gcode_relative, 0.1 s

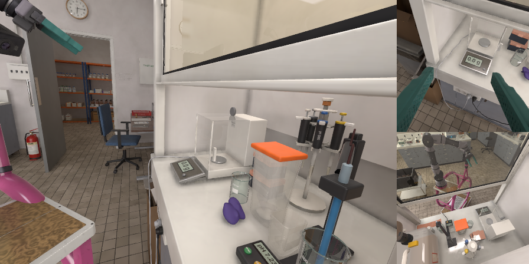R 48 361 498, 35 75 -57, 90 -43 0, 80. Camera 656 -26 404, -39 89 -24, 91 42 6

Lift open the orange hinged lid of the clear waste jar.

G91 G1 X13.0 Y0.6 Z-8.7 A-0.5 B2.5 C-1.0 S45.0
